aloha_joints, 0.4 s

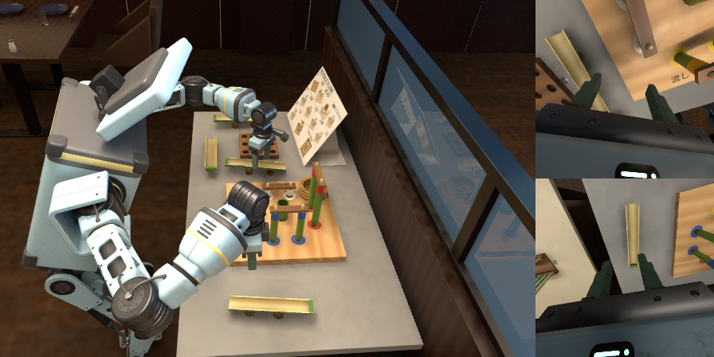R joints 124 76 -77 111 -78 107 45, 415 -409 316, 7 5 -100, 13 99 6, 42. L joints 107 30 -84 80 86 -93 4, 575 177 155, -1 0 -100, -71 -70 1, 72. Torso joints 442. Base. Camera 245 -1124 1193, 21 74 -64, 97 -23 5
[1.876, 0.523, -1.471, 1.394, 1.496, -1.615, 0.076, 0.65, 2.162, 1.328, -1.337, 1.937, -1.369, 1.863, 0.784, 0.38, 0.442, 0.000, 0.000, 0.000]

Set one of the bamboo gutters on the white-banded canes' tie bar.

[1.833, 0.581, -1.456, 1.288, 1.464, -1.582, 0.213, 0.65, 2.162, 1.328, -1.337, 1.937, -1.369, 1.863, 0.785, 0.38, 0.442, 0.000, 0.000, 0.000]
